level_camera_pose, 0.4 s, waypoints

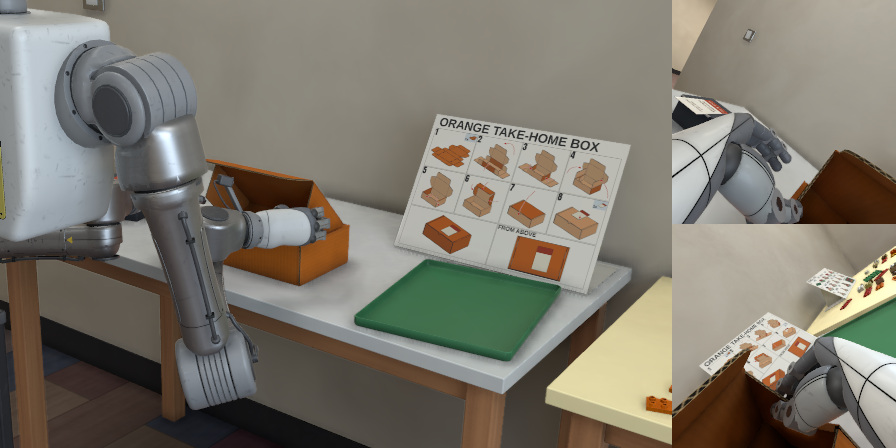R -25 508 1620, 32 19 93, 95 -8 -31, 0, tips 17 43 134, 24 58 135, 6 57 136, -12 54 131. L -262 505 1744, 86 31 42, 38 18 -91, 45, tips 13 -20 134, 25 -82 135, 6 -80 135, -11 -80 131. Base. Camera 1394, 1 31 95, 100 -4 0
R494627655532519593595492469000t500500500i500500500m500500500r500500500 L435626686586531542538518409045t500500500i500500500m500500500r500500500 B500500500

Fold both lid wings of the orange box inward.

R493628655532520593595492469000t503523490i499487495m500492496r501495498 L423626693586531542538518409077t497517500i500484500m500483500r500482500
